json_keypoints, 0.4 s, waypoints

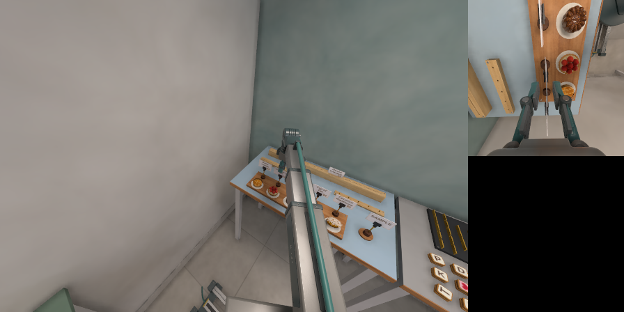R 748 -12 165, 0 0 -100, -86 51 0, 24. Base. Camera 40 181 794, 78 10 -62, 13 -99 0
{"arm": {"points": [747.5, -11.8, 284.8, 766.8, -23.1, 164.8, 728.9, -0.4, 164.8]}, "base": [0.0, 0.0, 0.000]}

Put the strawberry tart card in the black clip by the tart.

{"arm": {"points": [747.4, -11.8, 270.8, 766.8, -23.1, 150.9, 728.9, -0.4, 150.7]}, "base": [-0.3, -0.4, 0.000]}
